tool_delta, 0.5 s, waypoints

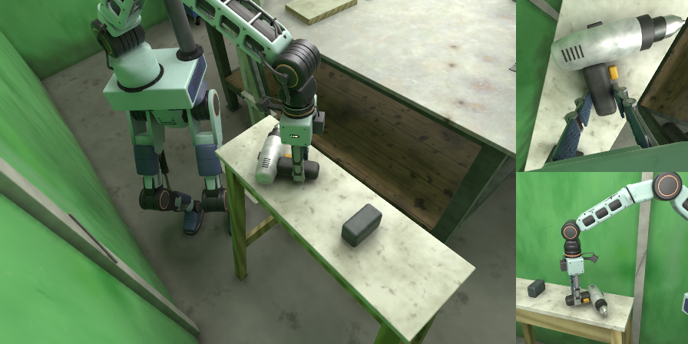R 18 622 496, -1 100 0, 25 0 97, 41. Camera 1541, -11 78 61, 99 14 0

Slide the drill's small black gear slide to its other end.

R488528499500500443489
